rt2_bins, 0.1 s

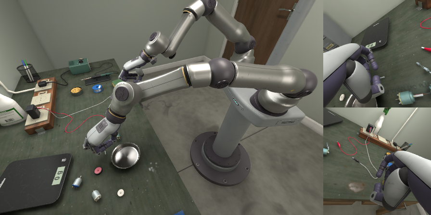R 703 9 98, 14 9 -99, 99 -2 14, 0, tips 18 36 113, 25 67 114, 6 36 98, -11 31 88. L 792 339 31, 5 2 -100, -83 -55 -5, 0, tips 17 -36 113, 24 -66 114, 5 -36 98, -11 -31 89. Camera 593 657 524, -5 -73 -68, -100 8 0

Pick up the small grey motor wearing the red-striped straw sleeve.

0 128 128 128 128 128 128 254 128 128 128 128 128 128 128 128 128 128 128 128 129 129 123 128 128 128 255 128 128 128 128 128 128 128 128 128 128 128 128
